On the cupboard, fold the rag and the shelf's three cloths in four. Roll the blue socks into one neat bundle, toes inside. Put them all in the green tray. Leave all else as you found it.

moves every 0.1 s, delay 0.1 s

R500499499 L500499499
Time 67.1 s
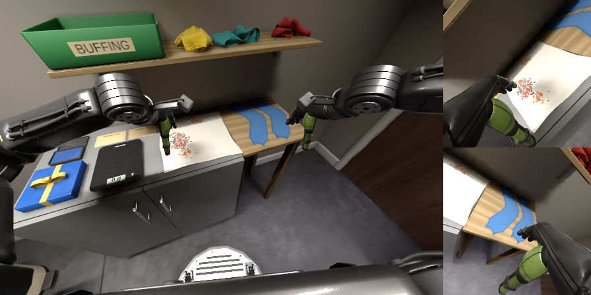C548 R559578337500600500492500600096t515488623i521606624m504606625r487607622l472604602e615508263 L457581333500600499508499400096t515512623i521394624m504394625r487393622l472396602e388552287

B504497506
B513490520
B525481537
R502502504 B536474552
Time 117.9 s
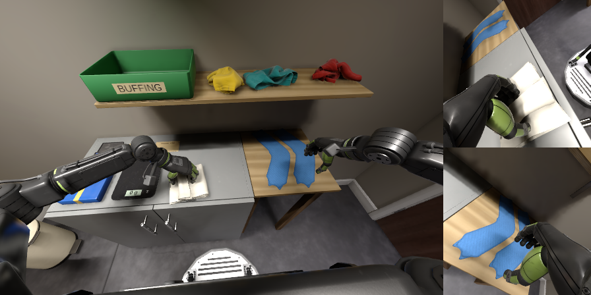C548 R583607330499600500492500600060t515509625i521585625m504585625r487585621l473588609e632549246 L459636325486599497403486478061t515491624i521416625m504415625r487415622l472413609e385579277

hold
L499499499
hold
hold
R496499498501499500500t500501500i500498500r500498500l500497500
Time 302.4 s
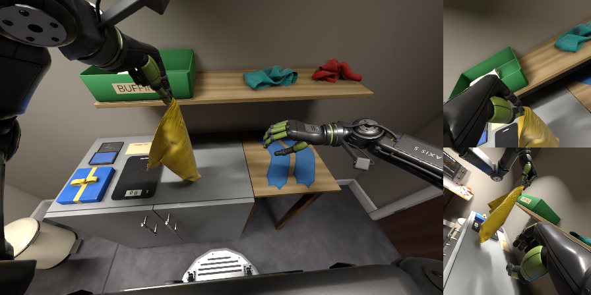C548 R540588330440579514423439518035t515521624i521572625m504572625r487572621l472575609e630560259 L469543329518597515508514401000t515461626i517448626m506455563r490457556l478458551e396541294

R494515498 L515487498503498510500e520465502
R494513498 L513489498503498509500e519471501
R495510498 L512491498502499507500e517477501
R496506499 L508494499502499505500e513483500
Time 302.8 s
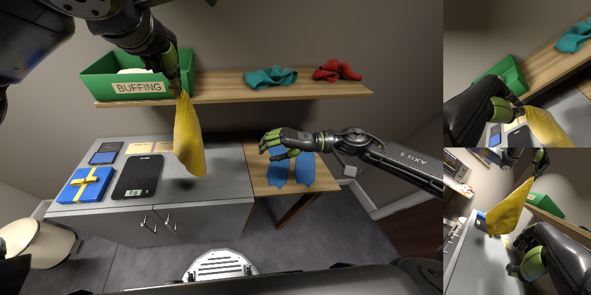C548 R537594329440579514423439518035t515521624i521572625m504572625r487572621l472575609e629563261 L475538329502598520508520402000t515461626i517448626m506455563r490457556l478458551e405526296

R497503499 L504496499501499503500e507487498
R498501499 L501497499
hold
hold
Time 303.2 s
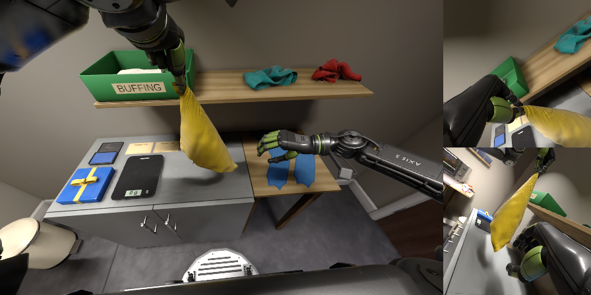C548 R537596329440579515423439519035t515521624i521572625m504572625r487572621l472575609e628564261 L477537329498598520508521402000t515461626i517448626m506455563r490457556l478458551e408520295

hold
hold
hold
R498498499 L498500499
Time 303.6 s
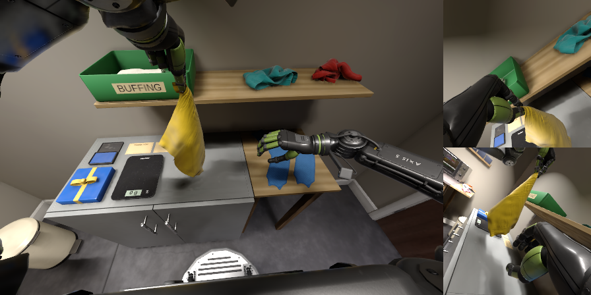C548 R537596329440579515423439519035t515521624i521572625m504572625r487572621l472575609e628564261 L477537329499598521508521402000t515461626i517448626m506455563r490457556l478458551e409520295

hold
hold
hold
hold
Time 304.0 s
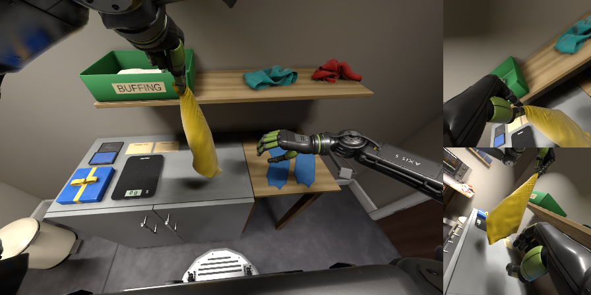C548 R536596329441579515423439519035t515521624i521572625m504572625r487572621l472575609e628564261 L477537329499598521508521402000t515461626i517448626m506455563r490457556l478458551e408520295

R500500499
hold
R502501499
R503502499
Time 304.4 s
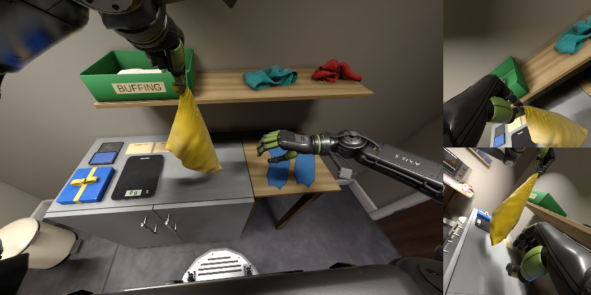C548 R537596329440579515423439518035t515521624i521572625m504572625r487572621l472575609e628564261 L477537329499598521508521402000t515461626i517448626m506455563r490457556l478458551e408521295

R503503499
R503503499
R503502499
R503502499
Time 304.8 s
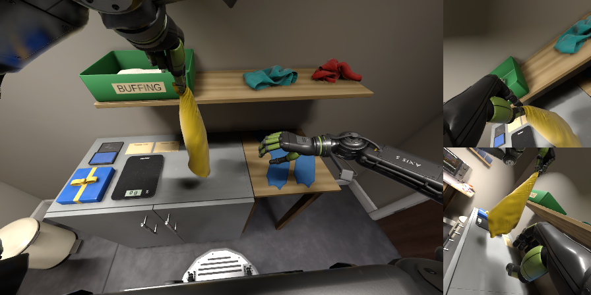C548 R539598329440579515423439519035t515521624i521572625m504572625r487572621l472575609e629564261 L477537329499598521508521402000t515461626i517448626m506455563r490457556l478458551e408520295

R503503499
R504503500
R504502500500499500500
R503502499
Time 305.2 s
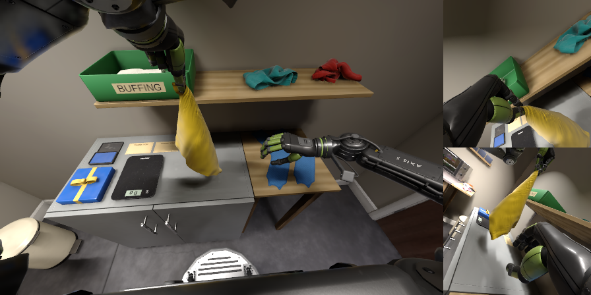C548 R541600330440579514423439518035t515521624i521572625m504572625r487572621l472575609e629564260 L477537329499598521508521402000t515461626i517448626m506455563r490457556l478458551e408520295

R503503499
R503503499
R503503499
R503503499
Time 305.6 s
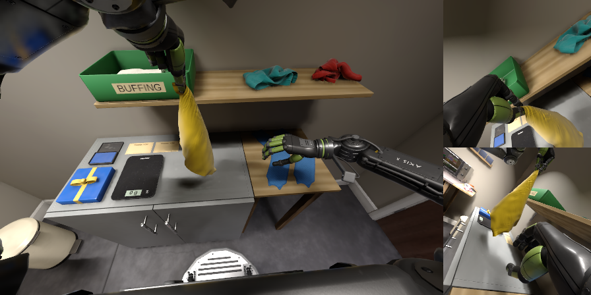C548 R542602330440579514423439518035t515521624i521572625m504572625r487572621l472575609e629564260 L477537329499598521508521402000t515461626i517448626m506455563r490457556l478458551e408521295

R503502499
R503502500
R503503500
R503503499
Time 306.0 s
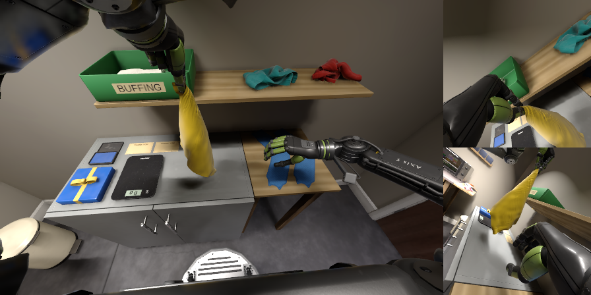C548 R544603330440579514423439518035t515521624i521572625m504572625r487572621l472575609e629564259 L477537329499598521508521402000t515461626i517448626m506455563r490457556l478458551e408521295

R503503499
R504502499
R503502499
R503502499
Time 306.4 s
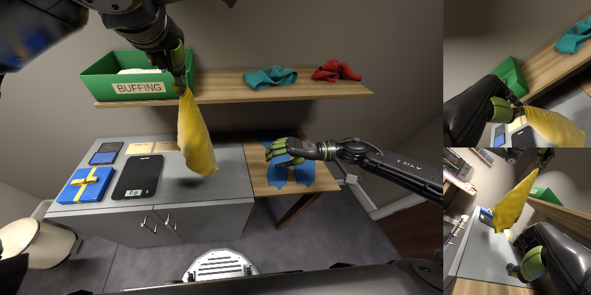C548 R546605330440579514423439518035t515521624i521572625m504572625r487572621l472575609e629564259 L477537329499598521508521402000t515461626i517448626m506455563r490457556l478458551e408521295

R503503499
R504503499
R503503499
R503502500
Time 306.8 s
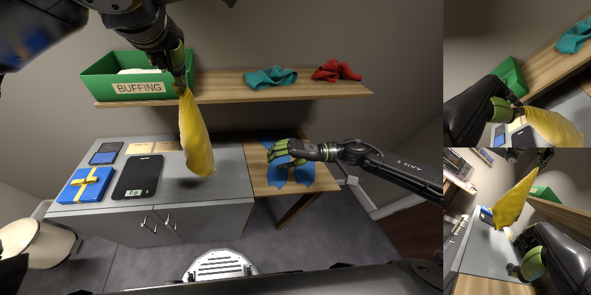C548 R548607330440579514423439518035t515521624i521572625m504572625r487572621l472575609e629564259 L477537329499598521508521402000t515461626i517448626m506455563r490457556l478458551e408521295

R503502500
R503503499
R503503499
R503502499
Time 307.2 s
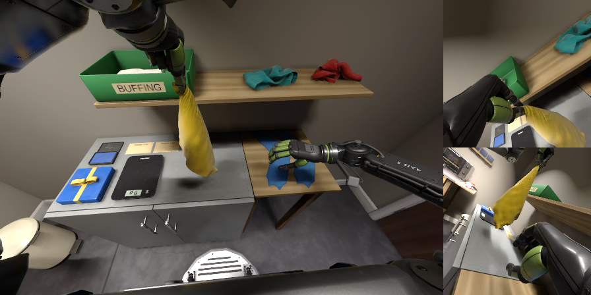C548 R550608330440579514423439518035t515521624i521572625m504572625r487572621l472575609e629564258 L477537329499598521508521402000t515461626i517448626m506455563r490457556l478458551e408521295

R503502499
R503502499
R502502499
hold
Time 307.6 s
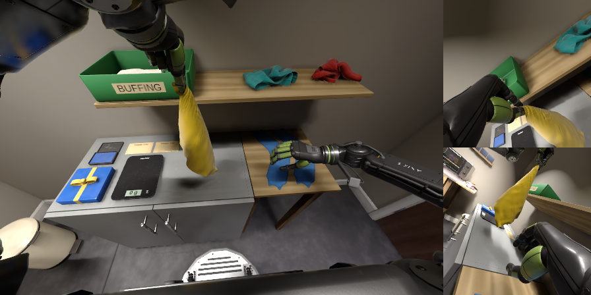C548 R551610330440579514423439518035t515521624i521572625m504572625r487572621l472575609e629564258 L477537329499598521508521402000t515461626i517448626m506455563r490457556l478458551e408521295

R499499499500500501500
hold
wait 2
Rt500497501i500504501m500497498
Rt500488502i499515502m500484488r500491497l501495499
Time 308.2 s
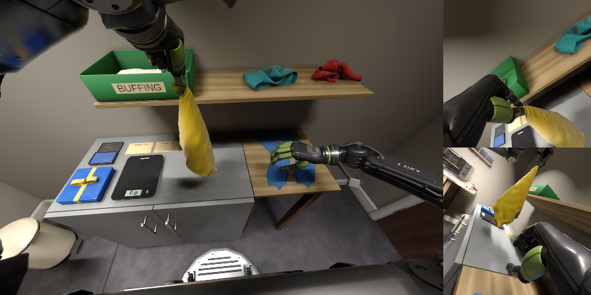C548 R551610330440579514424438518035t515521624i521572625m504572625r487572621l472575609e629565258 L477537329499598521508521402000t515461626i517448626m506455563r490457556l478458551e408521295

Rt500477501i496524501m501476472r502474479l505477490
Rt500473498i495523498m502478458r502469458l507465472
Rt500479497i496517496m502491467r501480456l505473457
Rm501498481r500495472l501490467
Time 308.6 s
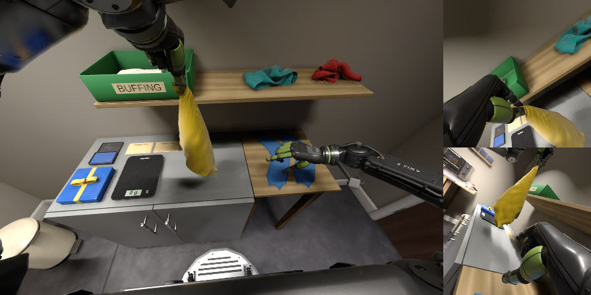C548 R551610330440579514424438518057t515499625i517597627m505546594r489545597l477549597e629565258 L477537329499598521508521402000t515461626i517448626m506455563r490457556l478458551e408521295

Rm500499493r501500490l500501482
Rm500499497l500501493
Rr501500498
Rr500501496
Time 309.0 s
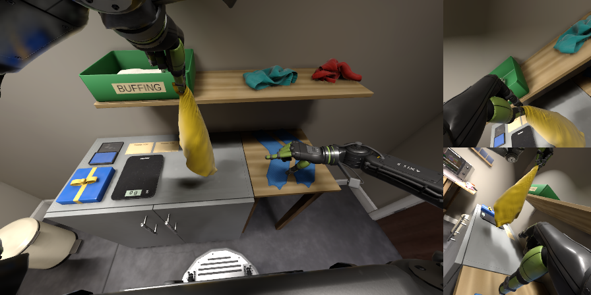C548 R551610330440579514424438518070t515488623i515603625m506543575r490539570l478539562e629565258 L477537329499598521508521402000t515461625i517448626m506455563r490457556l478458551e408521295

Rt500505502i499497501
hold
R497498500498501500500t500505501i500496500
R495497500496502501500i500499501
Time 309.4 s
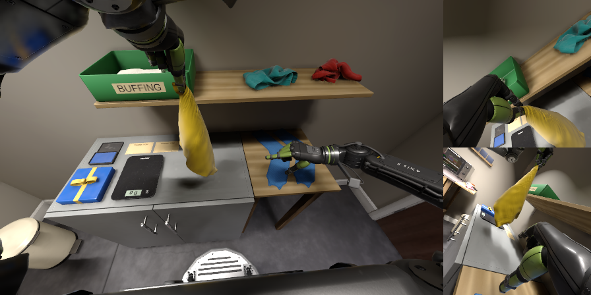C548 R551610330440579514423438518066t515491624i515600625m506544575r490540566l478539560e629565258 L477537329499598521508521402000t515461625i517448626m506455563r490457556l478458551e408521295

R494496499495503502500t500511502i500491502m500500498r500500498l501500498
R494495499494503503500t500503500i500498500m500500499r500501500l501500500
R493495500493504503500t500508501i500490501m500500499r500500499l500500499
R491495501491505504500t500500499i500501499m500500501r500500501l500500501
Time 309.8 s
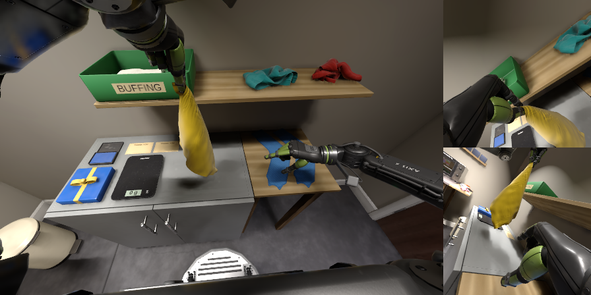C548 R550609330438578511426438524055t515499625i515594627m506544573r490540565l479539559e629565259 L477537329499598521508521402000t515461625i517448626m506455563r490457556l478458551e408521295

R489494500490505505500t500505500i500496500m500500499r500500499l500500499
R488493500489506505500t500496499i500505499m500500501r500500501l500500501
R488493500488507505500t500501499i500500499
R488493500487507505500t500502500i500499500m500500501l501500500
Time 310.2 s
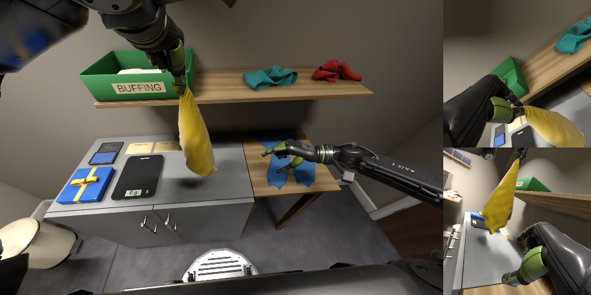C548 R545607331433574504434438541050t515502625i515591626m506544573r490540565l479539559e629566259 L477537329499598521508521402000t515461625i517448626m506455563r490457556l478458551e408521295

R487492500487507505500t500499500i500501500
R486492501486507506500t500504500i500497500
R486492500486508506500t501514500i501486500m500500497r500500497l500501498
R486492500486508506500t500503500i500498500m499500500r500500499l500500501
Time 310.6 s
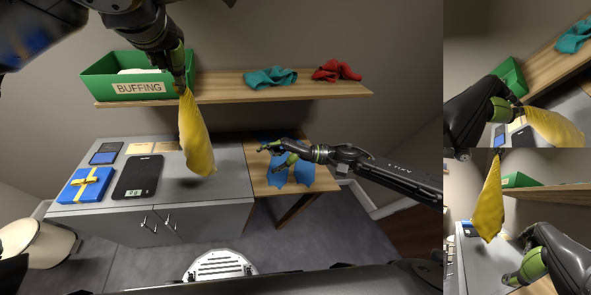C548 R539604331427568496444443560050t515502625i515591626m506544574r490540566l479539559e628566260 L477537329499598521508521403000t515461625i517448626m506455563r490457556l478458551e408520295

R486492500485508506500t500502499i500498499m500500501r500500501l500500501
R485492501485508506500t500504499i500496499m500500501r500500501l500500501
R486492500486508506500t500499500i500501500
R486493500486508506500t500505500i500495500
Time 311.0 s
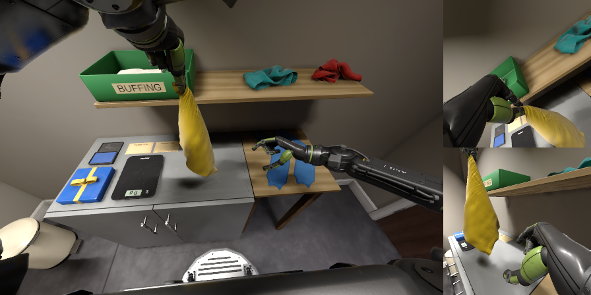C548 R533600332420559491458454578038t515510624i515583625m506544574r490540566l479539560e628566262 L477537329499598521508521402000t515461625i517448626m506455563r490457556l478458551e408520295

R486493500486508506500t500511499i501488499m500500497r500500497l500500497
R486492499486507506500t499500500i500500499m500500501r500500501l501500500
R487493499487507506500t499500500i500501500r500500501l500500501
R487494500487507505500t500498500m500500502
